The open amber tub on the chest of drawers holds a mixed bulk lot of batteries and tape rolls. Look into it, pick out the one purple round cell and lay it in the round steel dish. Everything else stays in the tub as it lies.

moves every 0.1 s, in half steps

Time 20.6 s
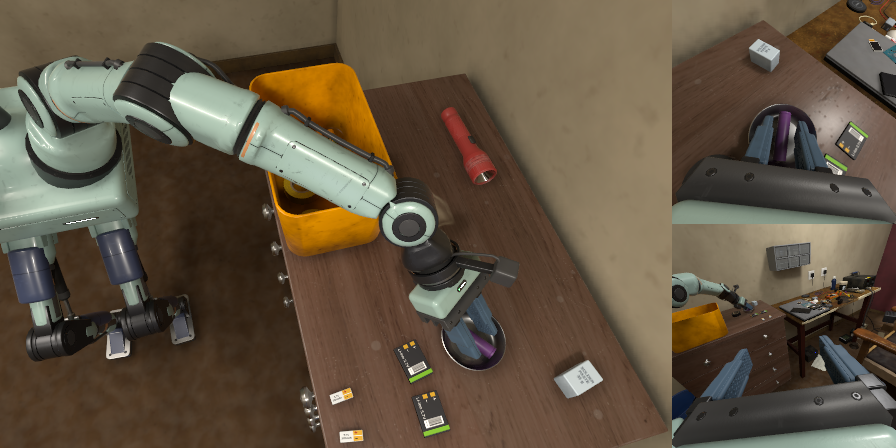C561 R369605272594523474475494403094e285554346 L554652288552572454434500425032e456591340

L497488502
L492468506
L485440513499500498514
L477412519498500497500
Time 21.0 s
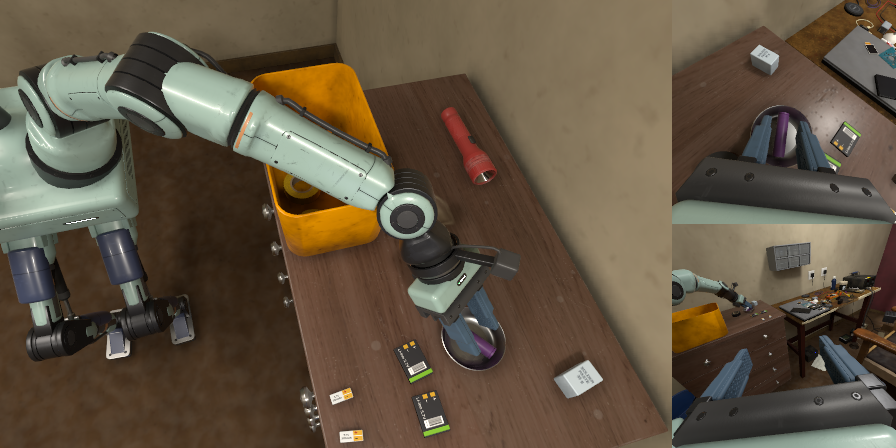C561 R369605272594523474475494403094e285554346 L554648289552572454434500425036e454588341

L470394527495500494540
L463380531491500491531
L463384534490500490520
L466398532490500490500
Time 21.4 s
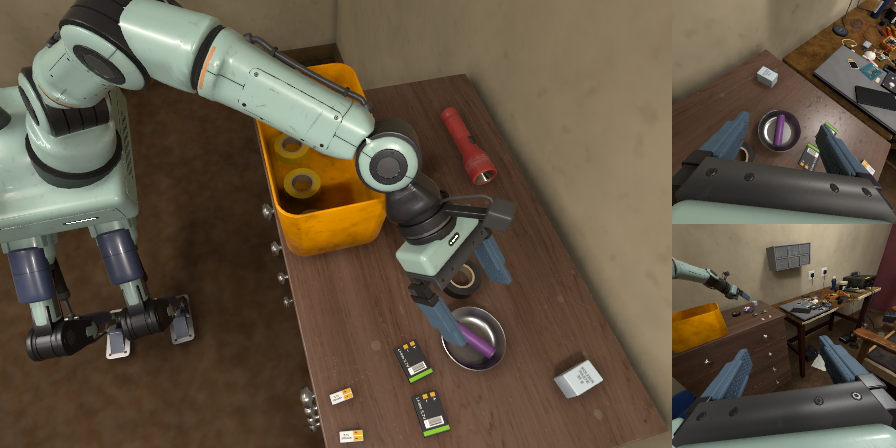C561 R369605272594523474475494403094e285554346 L548629293556567451434500425094e447576347

L475426523494500492500
L485458513496500495500
hold
hold
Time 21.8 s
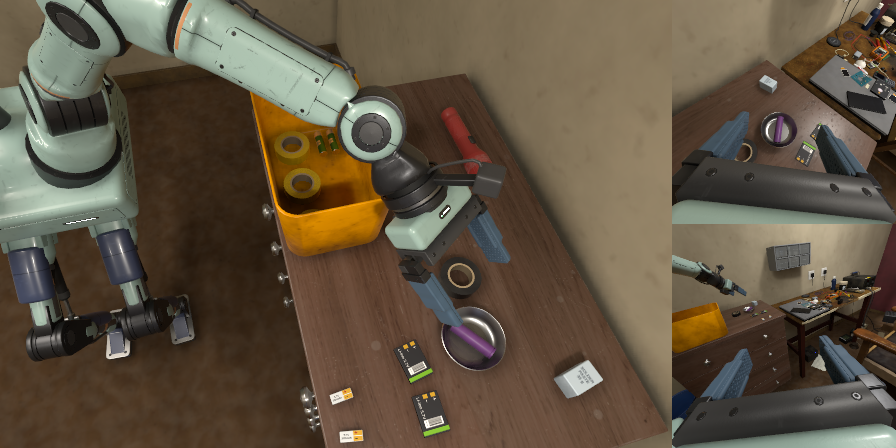C561 R369605272594523474475494403094e285554346 L545622296558564450434500425094e443570352

hold
hold
hold
hold
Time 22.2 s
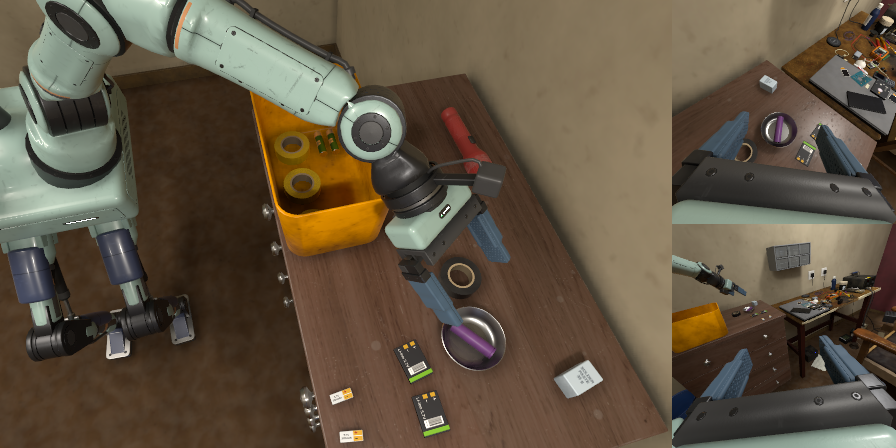C561 R369605272594523474475494403094e285554346 L545622296558564450434500425094e443569352

hold
hold
hold
hold
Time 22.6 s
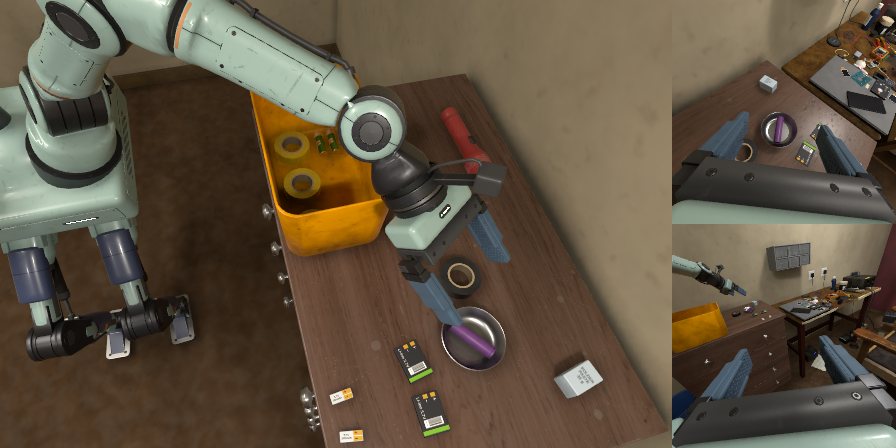C561 R369605272594523474475494403094e285554346 L545622296558564450434500425094e443569352

done
